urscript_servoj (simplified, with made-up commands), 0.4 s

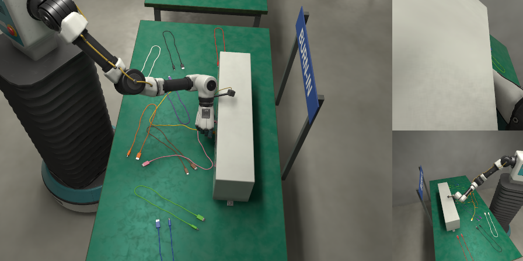R joints 8 42 54 10 -91 131, 237 -679 40, 4 -10 -99, -84 -53 2, 0, tips 18 35 106, 19 55 107, 6 46 63, -10 44 56, -22 42 50. Torso joints 439. Base. Camera -531 -1156 1344, 47 34 -82, 62 -79 3
servoj([0.1447, 0.7353, 0.9484, 0.1721, -1.5870, 2.2818])
rq_move(254)
set_thumb([0.018, 0.035, 0.106])
set_index([0.019, 0.055, 0.107])
set_middle([0.006, 0.046, 0.063])
set_ring([-0.010, 0.044, 0.056])
set_little([-0.022, 0.042, 0.050])
set_torso([0.439])
set_base([0.000, 0.000, 0.0000])

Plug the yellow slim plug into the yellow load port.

servoj([0.1002, 0.7299, 0.9943, 0.1366, -1.5429, 2.3869])
rq_move(255)
set_thumb([0.022, 0.057, 0.091])
set_index([0.026, 0.029, 0.086])
set_little([-0.022, 0.042, 0.051])
